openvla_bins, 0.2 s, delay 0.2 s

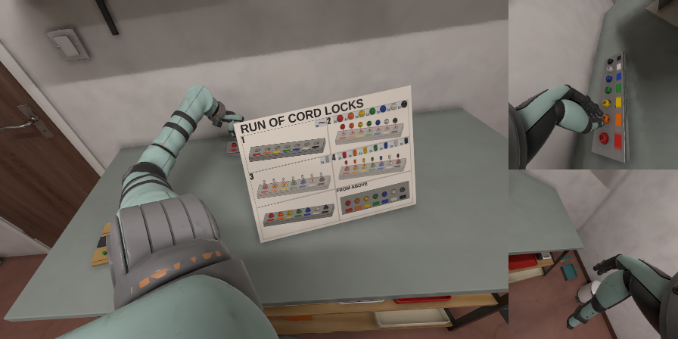R 435 191 67, 13 72 68, 88 -40 26, 81, tips 13 -10 103, 18 89 104, 3 90 105. L -57 -119 792, 13 73 67, -76 51 -41, 1, tips 12 -32 104, 20 -46 106, 6 -47 105. Base. Head 62 39. Camera 517, -13 -72 -68

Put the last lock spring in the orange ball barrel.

128 128 128 128 128 128 255 128 128 128 128 128 128 128 128 128 128 128 129 128 128 128 0 128 128 128 128 128 128 128 128 128 128 128 128 128 128
